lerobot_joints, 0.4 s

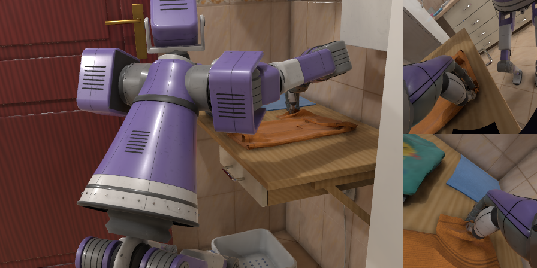R joints 138 42 -117 74 100 -35 4, 696 -218 797, 4 -1 -100, 90 44 3, 0, tips 15 49 120, 20 58 125, 4 56 124, -12 53 122. L joints 103 16 -64 87 103 -95 -68, 442 -45 797, -2 -2 -100, 74 67 -3, 1, tips 16 -42 123, 22 -59 125, 4 -58 125, -12 -54 122. Torso joints 260. Base. Camera -885 -467 1268, 88 35 -33, 36 -93 -5
{"right_j1.pos": 137.9, "right_j2.pos": 42.0, "right_j3.pos": -117.5, "right_j4.pos": 74.2, "right_j5.pos": 99.8, "right_j6.pos": -34.9, "right_j7.pos": 4.3, "right_grip.pos": 0, "right_thumb_x.pos": 15.0, "right_thumb_y.pos": 48.8, "right_thumb_z.pos": 120.1, "right_index_x.pos": 20.1, "right_index_y.pos": 58.0, "right_index_z.pos": 125.0, "right_middle_x.pos": 3.9, "right_middle_y.pos": 55.9, "right_middle_z.pos": 124.1, "right_ring_x.pos": -12.4, "right_ring_y.pos": 53.1, "right_ring_z.pos": 122.0, "left_j1.pos": 102.9, "left_j2.pos": 15.7, "left_j3.pos": -63.6, "left_j4.pos": 87.4, "left_j5.pos": 102.5, "left_j6.pos": -94.7, "left_j7.pos": -68.2, "left_grip.pos": 1, "left_thumb_x.pos": 16.1, "left_thumb_y.pos": -42.3, "left_thumb_z.pos": 122.5, "left_index_x.pos": 21.9, "left_index_y.pos": -58.6, "left_index_z.pos": 124.8, "left_middle_x.pos": 3.7, "left_middle_y.pos": -57.8, "left_middle_z.pos": 124.8, "left_ring_x.pos": -12.5, "left_ring_y.pos": -54.3, "left_ring_z.pos": 121.9, "t1.pos": 260.1, "forward.pos": 0.0, "left.pos": 0.0, "turn_left.pos": 0.0}

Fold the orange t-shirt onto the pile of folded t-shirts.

{"right_j1.pos": 144.2, "right_j2.pos": 47.7, "right_j3.pos": -121.7, "right_j4.pos": 85.6, "right_j5.pos": 83.8, "right_j6.pos": -29.3, "right_j7.pos": 19.7, "right_grip.pos": 0, "right_thumb_x.pos": 19.2, "right_thumb_y.pos": 69.0, "right_thumb_z.pos": 108.9, "right_index_x.pos": 19.6, "right_index_y.pos": 39.5, "right_index_z.pos": 116.8, "right_middle_x.pos": 4.7, "right_middle_y.pos": 48.9, "right_middle_z.pos": 120.9, "right_ring_x.pos": -12.4, "right_ring_y.pos": 53.0, "right_ring_z.pos": 121.9, "left_j1.pos": 105.4, "left_j2.pos": 14.8, "left_j3.pos": -64.9, "left_j4.pos": 90.9, "left_j5.pos": 100.0, "left_j6.pos": -95.1, "left_j7.pos": -63.5, "left_grip.pos": 0, "left_thumb_x.pos": 19.1, "left_thumb_y.pos": -68.7, "left_thumb_z.pos": 109.2, "left_index_x.pos": 19.6, "left_index_y.pos": -40.3, "left_index_z.pos": 117.6, "left_middle_x.pos": 4.2, "left_middle_y.pos": -49.4, "left_middle_z.pos": 121.3, "left_ring_x.pos": -12.5, "left_ring_y.pos": -53.3, "left_ring_z.pos": 121.9, "t1.pos": 260.3, "forward.pos": 0.1, "left.pos": 0.1, "turn_left.pos": 0.0}
